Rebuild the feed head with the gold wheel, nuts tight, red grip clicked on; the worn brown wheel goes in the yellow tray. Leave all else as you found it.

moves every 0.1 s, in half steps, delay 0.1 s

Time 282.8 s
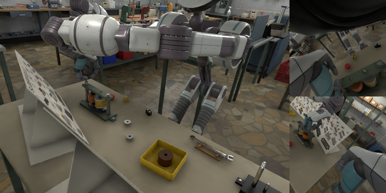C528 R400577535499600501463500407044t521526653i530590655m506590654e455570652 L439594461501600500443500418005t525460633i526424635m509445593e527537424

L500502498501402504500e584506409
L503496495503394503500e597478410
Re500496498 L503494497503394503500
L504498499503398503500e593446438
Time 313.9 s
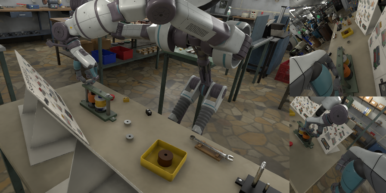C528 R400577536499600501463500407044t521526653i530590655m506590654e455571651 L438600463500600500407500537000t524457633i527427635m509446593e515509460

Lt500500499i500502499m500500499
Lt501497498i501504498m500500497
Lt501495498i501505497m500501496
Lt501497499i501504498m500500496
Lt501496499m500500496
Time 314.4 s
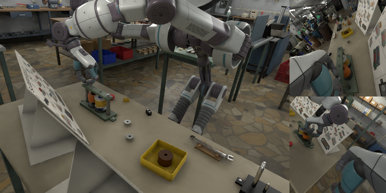C528 R400577536499600501463500407044t521526653i530590655m506590654e455571651 L438600463500600500407500537000t524456632i527428635m509446590e515509460

L500500500500502500500i501505498m500500496
L500502500500534500500t501495499m500500496e510502473
L502504498500574500500i501506497m500500496e524512433
L503506497502600500500e534526404
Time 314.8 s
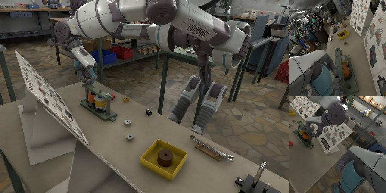C528 R400577536499600501463500407044t521526653i530590655m506590654e455571651 L438600463500600500419500559000t524456633i527428635m509446584e518510453

L502506498502610500500t500495498m500500496e542544388
L502506498500612502500e547564381
L500504498500612502500e556582377
L499504496500612502500m500498498e563572387
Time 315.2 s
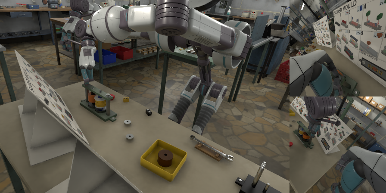C528 R400577536499600501463500407044t521526653i530590655m506590654e455571651 L438600462501600500488500599000t524456633i527428635m509446580e528521429

L499504496500612502500
L499504496500612502500e583522407
L497504497502612502500
L497504497502610500500e585526421
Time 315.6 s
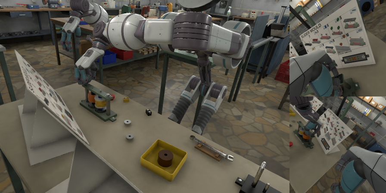C528 R400577536499600500463500407044t521526653i530590655m506590654e455571651 L438600461501600500564499576000t523456633i527428635m509444579e543528410

L498504498502606502500
L498504498502596502500e568528446
L498504498502586502500
L498504498502576502500
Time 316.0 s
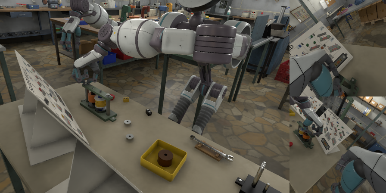C528 R400577535499600501463500407044t521526653i530590655m506590654e455570651 L437600461501600499597499523000t524456633i527428635m509444579e554531401

L498504498504568501500
L498504498502564500500e513534487
L498504498502560500500
L498506500502558500500
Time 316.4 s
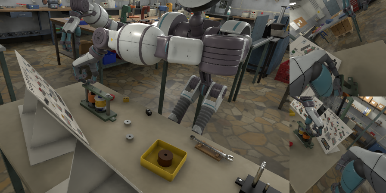C528 R400577536499600501463500407044t521526653i530590655m506590654e455570651 L437600461500600499596499474000t524456633i527428635m509444579e560538397

L498506500502560500500
L498506500502566500500e479554509
L498506500502572500500
L498506500502578498500
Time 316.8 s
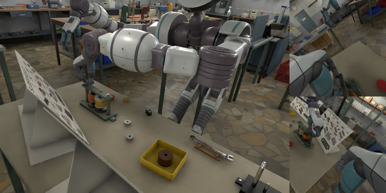C528 R400577536499600501463500407044t521526653i530590655m506590654e455570651 L436600461499600500570500428000t524456633i527428635m509444579e556550398

L498506500500584498500e441536540
L498506502500594498500e425514556
L498506502500604498500
L498506502499610496500e402498590
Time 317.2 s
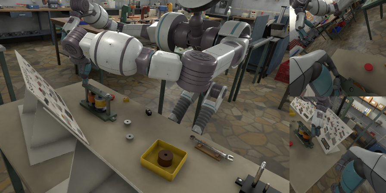C528 R400576536499600501463500407044t521526653i530590655m506590654e455570651 L436600462499600500509500400000t524456633i527428635m509444579e541556409

L500506502499612496500
L501506504497612497500e405482606
L501506504497612497500
L500504502497584497500e442478579
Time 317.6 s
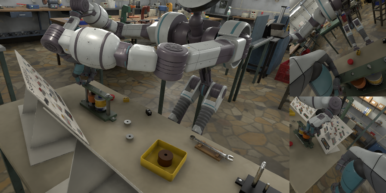C528 R400577536499600501463500407044t521526653i530590655m506590654e455570651 L436600463499600501434500425000t524456632i527428635m509444579e523553429

L500504500497540497500
hold
hold
Lt501495498i501506498
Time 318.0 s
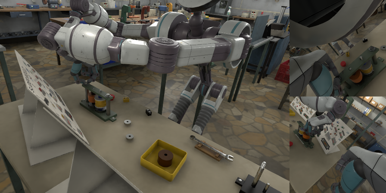C528 R400577536499600501463500407044t521526653i530590655m506590654e455570651 L437600463500600501422500438000t524456632i527428635m509444579e519551434

L500502500t500497499i500503499e498492500
L500500498500492500500t501500500i500500499e503488493
L500500498500454500500t500501500i500499500e528498461
L499502496500414500500i500499500
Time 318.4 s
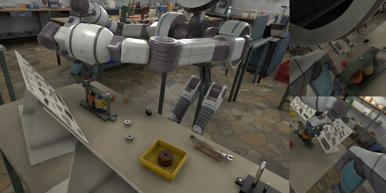C528 R400577536499600501463500407044t521526653i530590655m506590654e455571651 L436600463500600500425500433000t524456633i527428635m509444579e520550433

L499502494500394502500t500502500i500498500e575518405
L501500494502388502500t500502500i500498500e591510397
L501500496503390503500t500503500i500497500
L501500496503392503500t500502500e600492409
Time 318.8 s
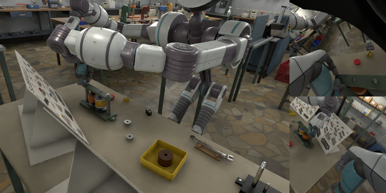C528 R400577535499600501463500407044t521526653i530590655m506590654e455571651 L436601462501600498502498400004t524459633i527425635m509444579e538552411

L502498498505400503500t500501500m500500501
L503498497505408505500m500501506e581460441
L503500497503416505500m500500507
L504498499503426503500i499500500m500500507
